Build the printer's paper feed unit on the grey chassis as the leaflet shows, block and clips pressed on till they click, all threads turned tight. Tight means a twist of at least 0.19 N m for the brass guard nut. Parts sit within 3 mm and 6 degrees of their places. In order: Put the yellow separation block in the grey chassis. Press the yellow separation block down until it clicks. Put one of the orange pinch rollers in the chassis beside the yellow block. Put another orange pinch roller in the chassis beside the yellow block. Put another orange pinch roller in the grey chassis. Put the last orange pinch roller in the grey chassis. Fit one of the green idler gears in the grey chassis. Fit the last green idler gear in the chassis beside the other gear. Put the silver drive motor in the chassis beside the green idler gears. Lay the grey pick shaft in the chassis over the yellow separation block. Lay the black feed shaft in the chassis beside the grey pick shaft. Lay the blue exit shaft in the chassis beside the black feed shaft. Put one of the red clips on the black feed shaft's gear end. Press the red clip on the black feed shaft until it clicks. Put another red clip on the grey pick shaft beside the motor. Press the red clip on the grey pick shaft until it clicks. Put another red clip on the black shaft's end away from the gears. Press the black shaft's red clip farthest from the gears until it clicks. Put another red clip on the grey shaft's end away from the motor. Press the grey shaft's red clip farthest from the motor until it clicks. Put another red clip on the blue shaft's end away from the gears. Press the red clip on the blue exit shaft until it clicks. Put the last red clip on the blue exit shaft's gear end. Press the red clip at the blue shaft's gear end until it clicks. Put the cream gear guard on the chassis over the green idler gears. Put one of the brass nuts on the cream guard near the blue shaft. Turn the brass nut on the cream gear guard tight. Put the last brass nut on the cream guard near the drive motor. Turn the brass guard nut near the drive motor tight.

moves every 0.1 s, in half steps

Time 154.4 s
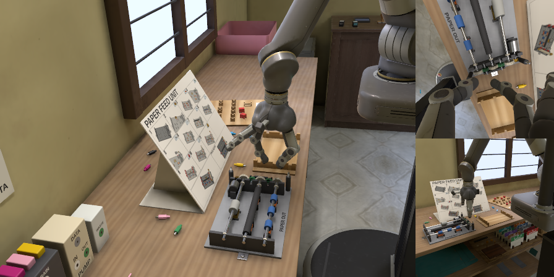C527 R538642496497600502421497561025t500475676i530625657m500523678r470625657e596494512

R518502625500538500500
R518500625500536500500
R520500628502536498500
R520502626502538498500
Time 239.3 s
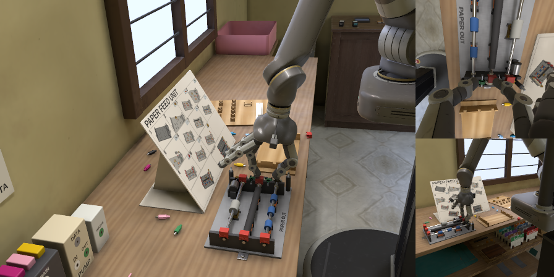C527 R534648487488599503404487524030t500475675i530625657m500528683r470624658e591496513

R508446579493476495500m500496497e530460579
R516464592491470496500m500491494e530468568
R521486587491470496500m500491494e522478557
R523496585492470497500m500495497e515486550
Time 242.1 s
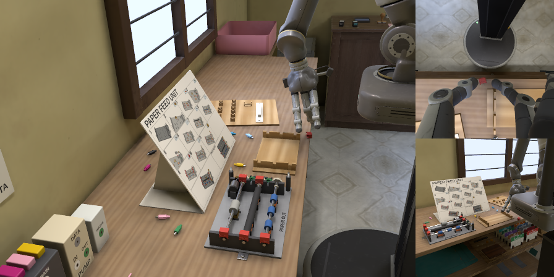C527 R583647571529596493476500403029t500473676i530625657m500525678r470624658e600490562

R493538507500454498500
R495534503500474498500
R498520502
R500506502502498500500
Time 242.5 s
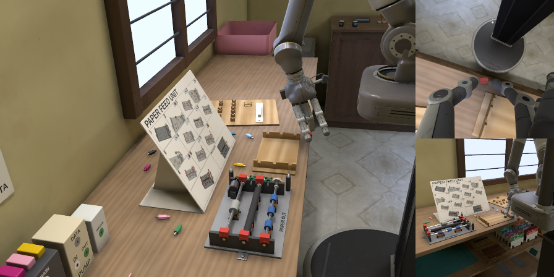C527 R582654572531595500500500400029t500473676i530625657m500525678r470624658e592495564

hold
hold
R500508500500502502500
R502520498
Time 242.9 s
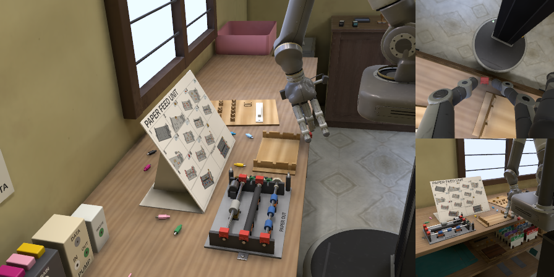C527 R582655572531595500500500400029t500473676i530625657m500525678r470624658e591495564

R502530498500504500500
R500534500
R500528500500502500500
R500518500
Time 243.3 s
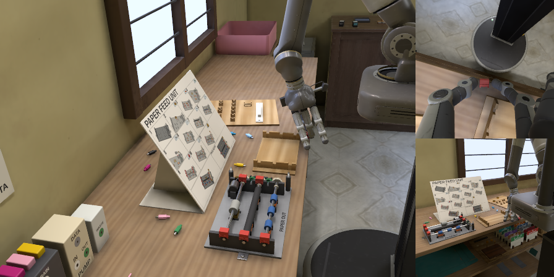C527 R582662572531595500498500400029t500473676i530625657m500525678r470624658e585500566

R500508500
hold
hold
Rt500505500m500494500
hold
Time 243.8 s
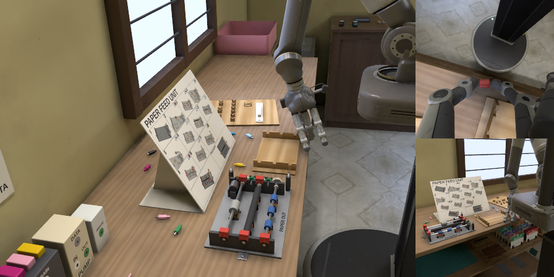C527 R582663572531595500498501400028t500473676i530625657m500525678r470624658e584501566

Rt500505500
Rt500505500m500494500
Rt500505500m500498500
Rt500503499i500499501m500495498
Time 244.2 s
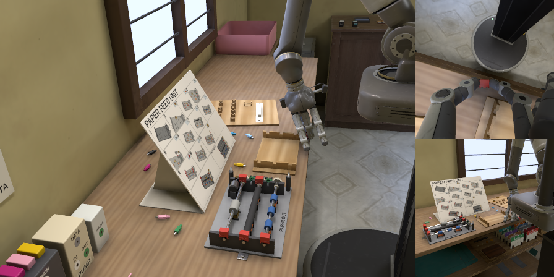C527 R582662572531595500498501400019t500477676i530625657m500520679r470624658e584501566

Rt500505498i500494505m500491496r500498502
Rt500507497i500493506m500487495r500493506
R502498498t500508497i500493506r500490508
R502490498i500492506r500490508
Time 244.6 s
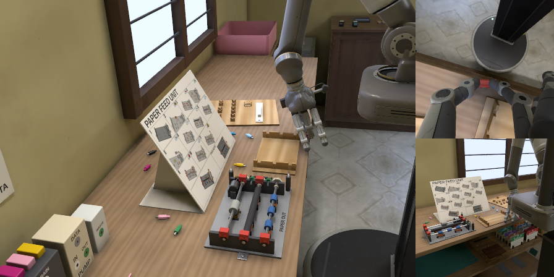C527 R582662572531595500498501400017t500478676i530619662m500518678r470618663e584501566

R500476500t500506498i500492506m500492497r500492506
R500462502t500504499i500492506m500495498r500495504
R500464500i500492505r500499500
Rm500493498r500502499
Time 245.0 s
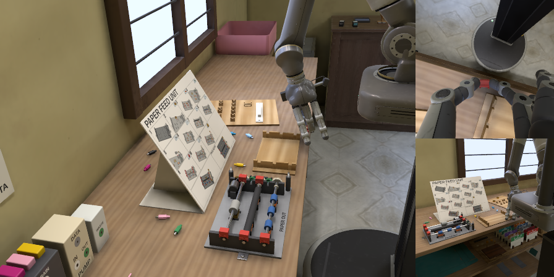C527 R582656572530595500498500400018t500478676i530610668m500519678r470611668e591496565

R500498500i500497502m500494498
Ri500499501r500505496
hold
Ri500505496r500502498
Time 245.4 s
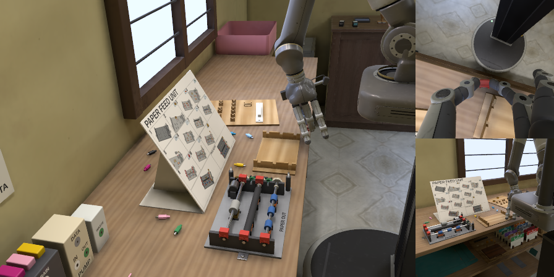C527 R582655572531595500498500400018t500478676i530607671m500519678r470610669e591495564

Ri500505496r500502498
Ri500505496r500502499
Ri500505496r500502499
Ri500505496
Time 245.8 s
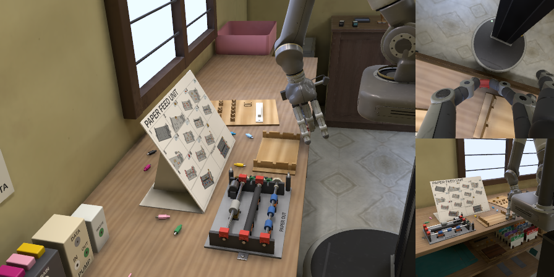C527 R582655572531595500498500400018t500478676i530612666m500519678r470607671e591496565

Ri500505496
Ri500505496r500502499
hold
hold
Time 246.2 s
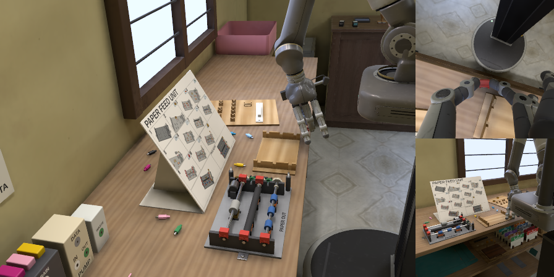C527 R582655572531595500498500400018t500478676i530618662m500519678r470609670e591496565

hold
R495484526
R492466553
R492454580
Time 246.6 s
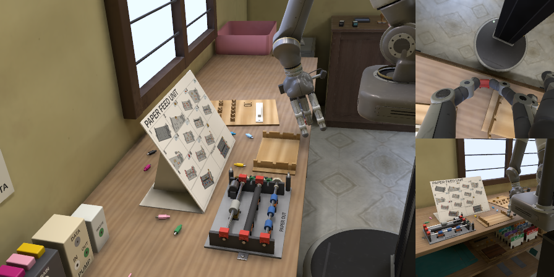C527 R581650580530595499498500400018t500478676i530618661m500519678r470608670e595494566

R491452596500498500500
R489464606
R488482610500498498500
R486504611
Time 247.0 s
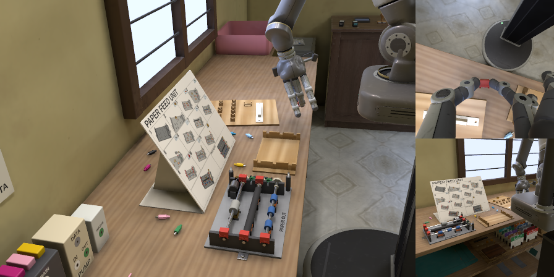C527 R579644600531595499499499400018t500478676i530618661m500519678r470608670e600493572

R486524609e472538552
R489542606502498500500
R491552596
R492552568
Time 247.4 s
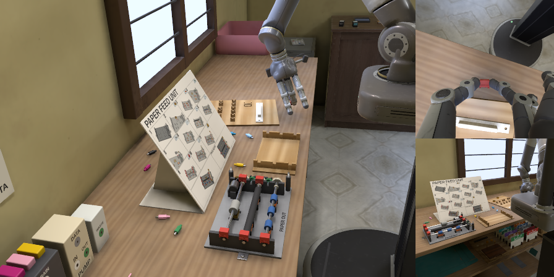C527 R576653626531595499500499400018t500478676i530618661m500519678r470608670e594504586

R495542538
R498522514502498500500
hold
hold
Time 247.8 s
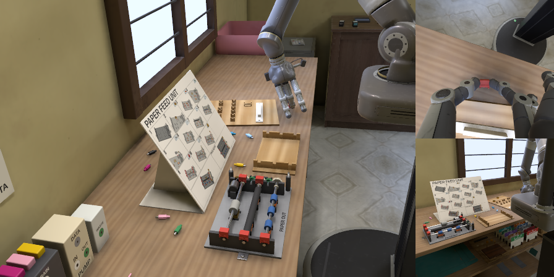C527 R576658629531595500501500400018t500478676i530618661m500519678r470608670e591509590

hold
hold
hold
R498500498
hold
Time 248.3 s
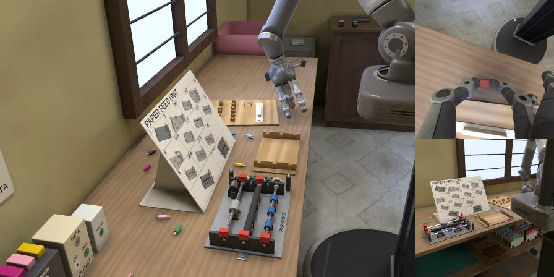C527 R576658629531595500501500400018t500478676i530618661m500519678r470608670e591509590

hold
hold
R502506500
R502512500
R500518500
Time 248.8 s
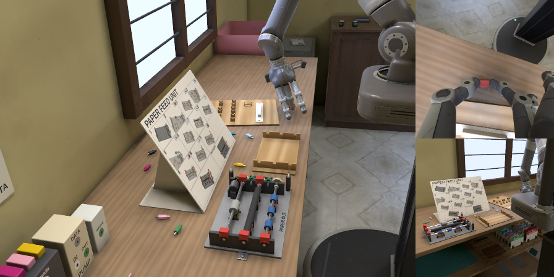C527 R576659629531595500501500400018t500478676i530618661m500519678r470608670e591509591

R500520500
R500516500
R500510500
hold
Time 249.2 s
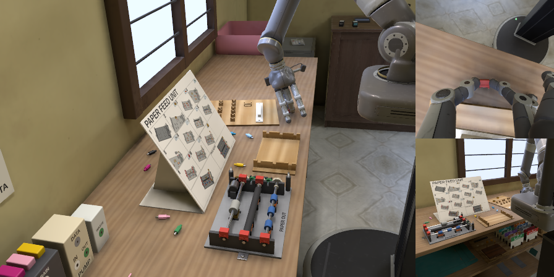C527 R576663629531595500501500400018t500478676i530618661m500519678r470608670e589512592

hold
Rt500503499i500501499m500495498
Rt500501500i500501500m500498500r500501500
Rt500499500i500499500m500501500
Rt500498500i500499501m500502500
Rt500496500m500503500
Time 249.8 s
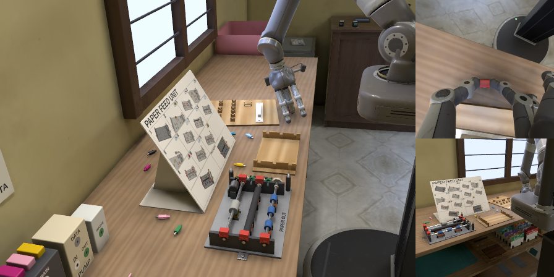C527 R576662629531595500501500400020t500477676i530618662m500521679r470608670e589512592

R500502500t500495500m500504500r500498501
Rr500498502
Rt500495500
Rr500498502
